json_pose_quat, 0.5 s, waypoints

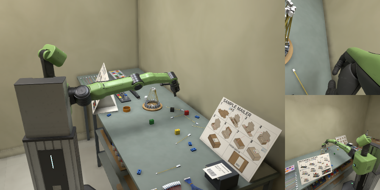R 401 -812 116, 1 -27 -96, 97 -22 7, 6, tips 17 32 107, 18 62 108, 6 44 74, -10 40 66. Base. Camera -1348 -401 913, 91 -8 -41, -9 -100 -1
{"arm": {"position": [0.401, -0.812, 0.116], "rotation": [0.109, 0.777, 0.615, -0.079], "gripper": 0.006, "thumb": [0.017, 0.032, 0.107], "index": [0.018, 0.062, 0.108], "middle": [0.006, 0.044, 0.074], "ring": [-0.010, 0.040, 0.066]}, "base": [0.000, 0.000, 0.000]}

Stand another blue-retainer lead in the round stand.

{"arm": {"position": [0.425, -0.770, 0.038], "rotation": [0.040, 0.852, 0.519, 0.053], "thumb": [0.017, 0.031, 0.107]}}
